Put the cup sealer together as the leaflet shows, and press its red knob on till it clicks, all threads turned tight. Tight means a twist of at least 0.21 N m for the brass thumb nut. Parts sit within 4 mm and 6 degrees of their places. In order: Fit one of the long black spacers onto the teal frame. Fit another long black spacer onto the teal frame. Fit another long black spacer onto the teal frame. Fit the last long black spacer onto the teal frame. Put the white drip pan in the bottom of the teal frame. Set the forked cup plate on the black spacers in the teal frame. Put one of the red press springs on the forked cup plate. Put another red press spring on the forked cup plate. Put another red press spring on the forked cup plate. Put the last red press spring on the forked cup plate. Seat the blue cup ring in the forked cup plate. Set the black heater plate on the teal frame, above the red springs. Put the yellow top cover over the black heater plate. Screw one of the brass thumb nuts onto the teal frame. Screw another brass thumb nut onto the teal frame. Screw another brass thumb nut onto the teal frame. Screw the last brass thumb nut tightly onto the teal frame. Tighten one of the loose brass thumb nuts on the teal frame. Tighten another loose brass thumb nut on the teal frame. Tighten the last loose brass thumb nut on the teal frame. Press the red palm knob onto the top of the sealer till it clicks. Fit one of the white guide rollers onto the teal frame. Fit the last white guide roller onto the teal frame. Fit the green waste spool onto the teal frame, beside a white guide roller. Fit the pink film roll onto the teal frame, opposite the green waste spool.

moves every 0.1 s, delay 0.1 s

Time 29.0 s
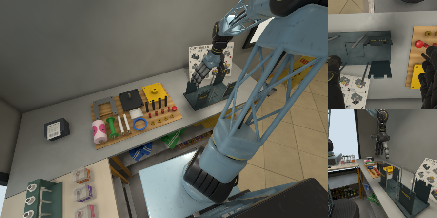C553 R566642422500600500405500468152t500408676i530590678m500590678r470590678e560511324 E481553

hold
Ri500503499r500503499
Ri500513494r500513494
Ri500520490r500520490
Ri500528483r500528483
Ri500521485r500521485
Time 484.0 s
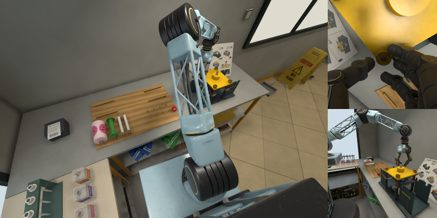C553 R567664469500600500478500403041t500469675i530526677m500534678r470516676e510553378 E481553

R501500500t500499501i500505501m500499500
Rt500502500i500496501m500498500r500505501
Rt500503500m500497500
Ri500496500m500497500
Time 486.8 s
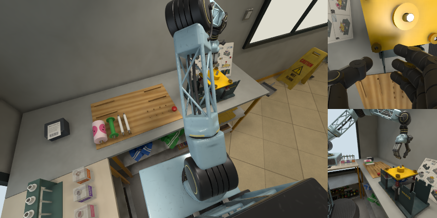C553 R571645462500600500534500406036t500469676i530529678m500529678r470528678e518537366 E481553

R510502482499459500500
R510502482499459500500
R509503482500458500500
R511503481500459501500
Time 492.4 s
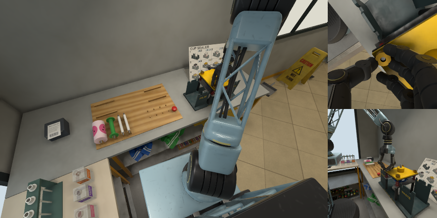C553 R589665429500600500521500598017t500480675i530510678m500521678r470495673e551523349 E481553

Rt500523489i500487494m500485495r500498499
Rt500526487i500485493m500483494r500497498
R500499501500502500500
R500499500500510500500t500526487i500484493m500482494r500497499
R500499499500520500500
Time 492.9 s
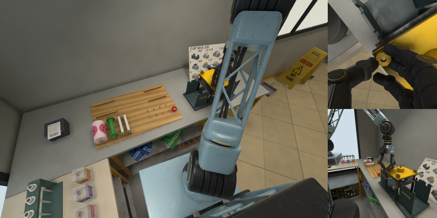C553 R589665429500600500526500597016t500481674i530510677m500521678r470492671e550523349 E481553

R499499498500531500500
R499499498500538500500
R498498498500542500500
R498498498499543500500
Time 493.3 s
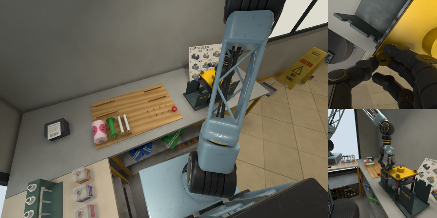C553 R589665428500600501569500573016t500481674i530510678m500521678r470490671e545523350 E481553

R497499498499543500500
R497499498500542499500
R497498498500540499500
R497498499500537500500
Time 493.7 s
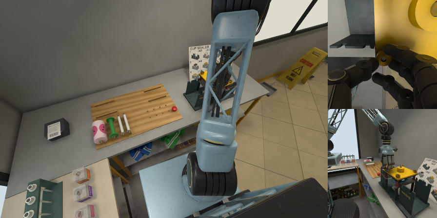C553 R587665427500600500597500523016t500482674i530510678m500521678r470490671e538524352 E481553

R498498499500534500500m500480493
R498498499500531500500t500523489i500485494m500481493r500501501
R498498499500527500500t500524489
R499498499500523500500t500525488i500485493m500480492
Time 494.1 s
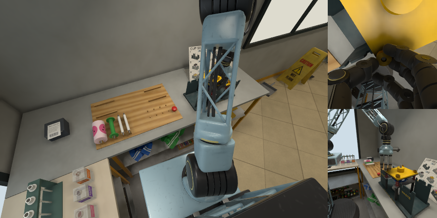C553 R586665427500600500598500479017t500482674i530509678m500522678r470491671e532525353 E481553

R499498499500518500500
R499498499500515500500r500499499
hold
hold
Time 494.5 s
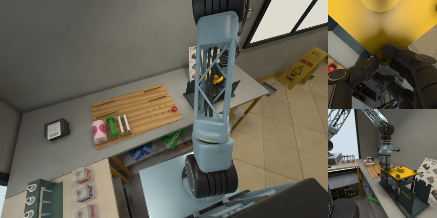C553 R585665428500600500592500461017t500482674i530509678m500523678r470491671e530526354 E481553

hold
R500499499500500500500
hold
hold
Rm500478491
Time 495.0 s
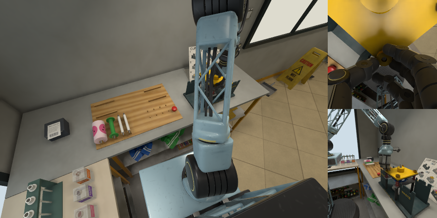C553 R585665428501600500592500462017t500482674i530509678m500523678r470490671e530526355 E481553

R500500500500500500500
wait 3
R500499499t500517492i500490495m500484494
R500499498500503500500t500505498i500497499m500495499
R501498498500504501500t500499500i500501500m500501500
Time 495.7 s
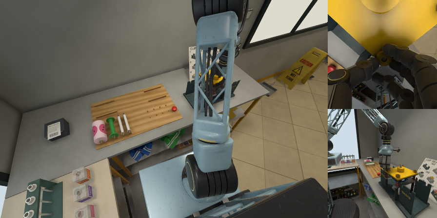C553 R585665428501600500592499462018t500482674i530509678m500523678r470490671e530526354 E481553

Rr500501500
R500499497r500502501
R500499497t500500499i500502500m500500499r500502501
Rt500498500i500504500m500503500r500504501
Rt500492500i500512500m500507500r500514503
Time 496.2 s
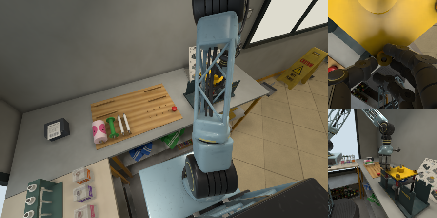C553 R585665428500600500592500460024t500479675i530510678m500526678r470493671e530526354 E481553

Rt500487501i500521500m500509500r500524505
Rt500486500i500524499r500528505
Rt500493501i500513500m500503500r500523504
Rt500499500i500502500m500499500r500515502
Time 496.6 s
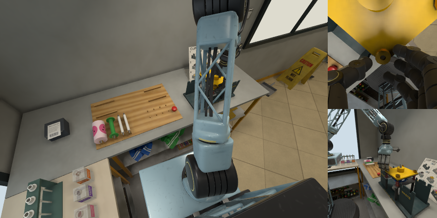C553 R585665427500600500591500459044t500466675i530532677m500534678r470521677e530525354 E481553

Ri500497501
Rt500503501m500498500
Rt500503500i500498500m500497500
Rm500497500
Rt500501500m500497500
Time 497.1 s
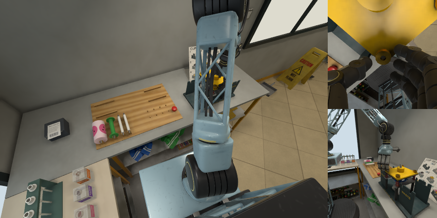C553 R585665427500600500591500459037t500469676i530529678m500529678r470528678e530525354 E481553

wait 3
R500498500
R500493500
R500488500
R500486500
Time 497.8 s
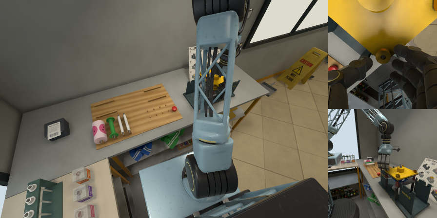C553 R585662427500600500591500459036t500469676i530529678m500529678r470528678e530524353 E481553

R500489500
R500494500
hold
hold
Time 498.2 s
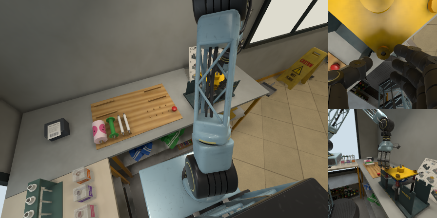C553 R585659427500600500591500459036t500469676i530529678m500529678r470528678e529523352 E481553

R500499500
R500494500
R499488499500499500500
R494485498500496500500
R487486497500492500500t500498500i500501500m500502500r500503500
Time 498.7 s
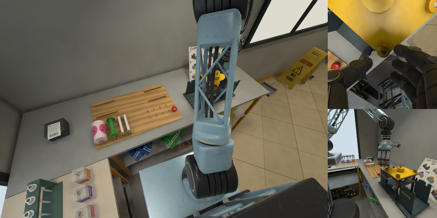C553 R584655427500600500592500461036t500469676i530529678m500529678r470528678e529522349 E481553

R477495496499485500500t500495500i500505500m500505500r500506500
R469505494499479500500t500491500i500508500m500509500r500509500
R463512493500475500500t500492500i500508500m500508500r500508500
R460513492500473500500
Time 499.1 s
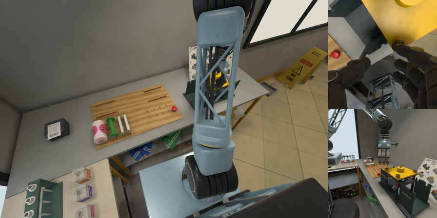C553 R573656425500600500599500487051t500462676i530536678m500536678r470536678e527519344 E481553

R458514491500472500500
R458514492500472501500
R459514491500473501500
R459514491500473500500
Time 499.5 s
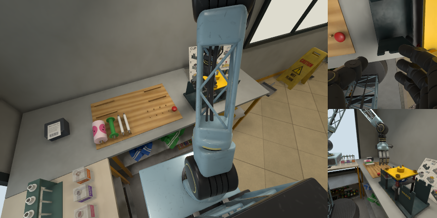C553 R556662421500600500596500527055t500460676i530538678m500538678r470538678e525517341 E481553

R458514492500473500500
R458514492499472501500
R459513492499472501500
R459514492500473501500
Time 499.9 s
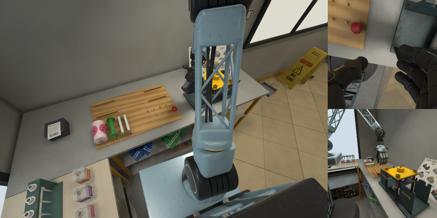C553 R539668418500600500578500563055t500460676i530538678m500538678r470538678e522516339 E481553

R459517492500473501500
R462523492500474500500
R467532493500478500500
R472540494500482501500
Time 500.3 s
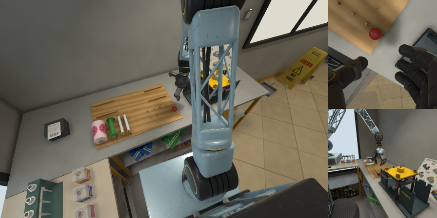C553 R523677415501600500551500586055t500460676i530538678m500538678r470538678e518519343 E481553

R482546495500488501500
R491547497500494501500
R497541499
R499533500
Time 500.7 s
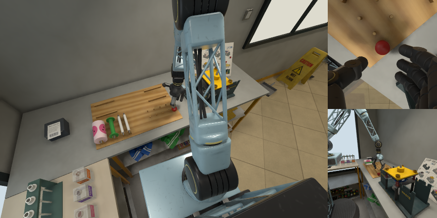C553 R518696414500600499540501592055t500460676i530538678m500538678r470538678e516528355 E481553

R501522500501500500500
R501513499
R500505499
hold
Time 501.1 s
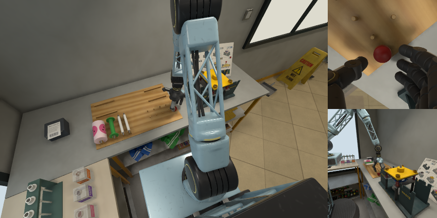C553 R518702414500600500540500592055t500460676i530538678m500538678r470538678e516531360 E481553

R500500500
hold
R500501501
R499505501
R498510501
R497516501
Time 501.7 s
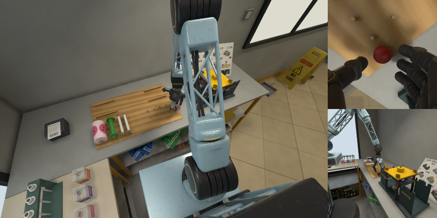C553 R517704414500600500540500592055t500460676i530538678m500538678r470538678e515533361 E481553

R498518501
R499516500
R500511500
hold
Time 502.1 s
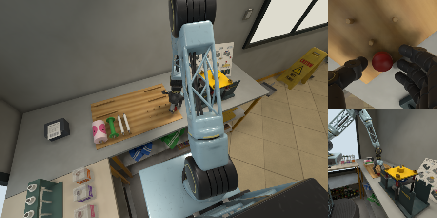C553 R517710414500600500540500592055t500460676i530538678m500538678r470538678e515537366 E481553

hold
hold
Rt500504500i500497500m500496500r500497500
Rt500507500i500493500m500493500r500493500
Rt500510500i500490500m500490500r500490500
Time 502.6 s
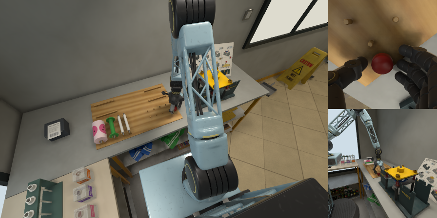C553 R517711414500600500540500592052t500461676i530537678m500537678r470537678e515537366 E481553

Rt500511500i500489500m500489500r500489500
Rt500512500i500489500m500488500r500489500
Rt500501500i500493500m500499500r500493500
Rt500505498i500501499m500496498r500501499
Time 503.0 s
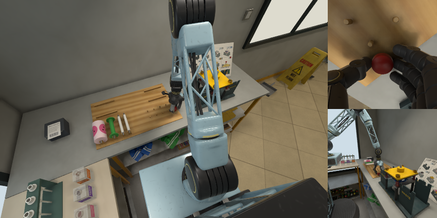C553 R517711414500600500540500592037t500470677i530524678m500530680r470524678e515537366 E481553

R500501500t500510496i500500499m500492497r500500499
Rt500515495i500498499m500490497r500498499
Rt500513496i500497499r500497499
Rt500513496i500496499m500486497r500496499
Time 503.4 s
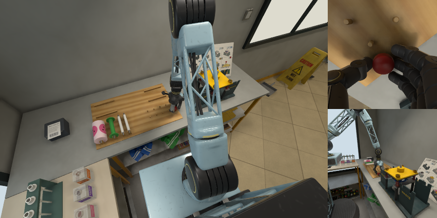C553 R517711414500600500540500592036t500472675i530523677m500532679r470523677e515537366 E481553

Ri500497499m500484496r500497499
hold
Rt500511497i500498500m500483496r500498500
hold
R500497500
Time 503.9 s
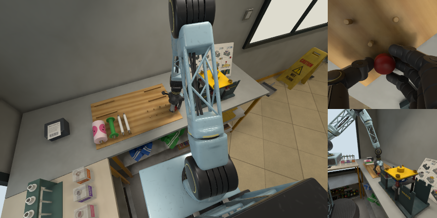C553 R517711414500600500540500592035t500474675i530519676m500532679r470519676e515537366 E481553

R500491500
R500480500t500512497i500499500m500482496r500499500
R501467501500499500500
R505457503500498500500m500481495
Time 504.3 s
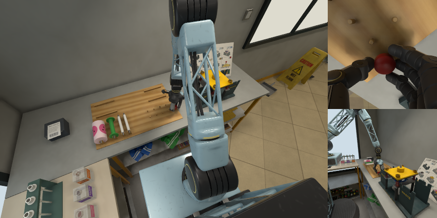C553 R517703414500600500540500592035t500474675i530518676m500533680r470518676e515532360 E481553

R512454506499496500500
R519458511499493500500
R527467515500490500500
R531474517500488500500
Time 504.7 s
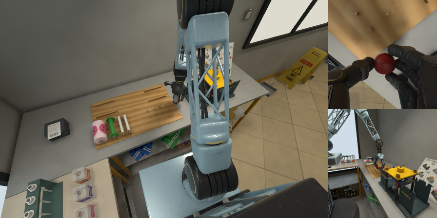C553 R524686418500600500531500595035t500474676i530518676m500533680r470518676e521524351 E481553

R533477518499488500500
R533478519499488500500
R533478519500488500500
R533478518500488500500
